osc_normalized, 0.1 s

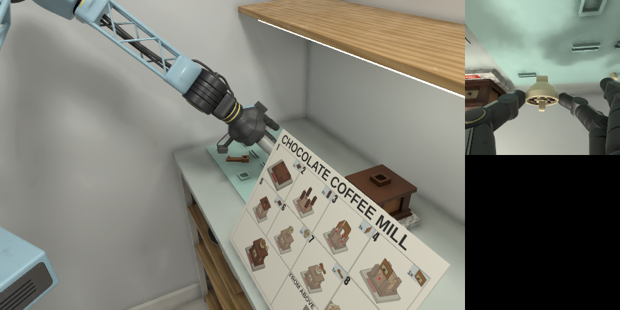R 760 -274 918, 50 -44 -74, 69 72 4, 49, tips 0 -38 176, 30 97 175, 0 34 178, -30 95 176. Base. Camera -17 -640 1438, 71 47 -52, 51 -85 -8

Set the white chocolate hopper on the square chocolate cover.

[0.029, -0.136, 0.039, -0.009, 0.005, -0.020, 0.55, 0.000, 0.000, 0.000, 0.000, 0.000, 0.000, 0.000, 0.000, 0.000, 0.000, 0.000, 0.000, 0.000, 0.000, 0.000]
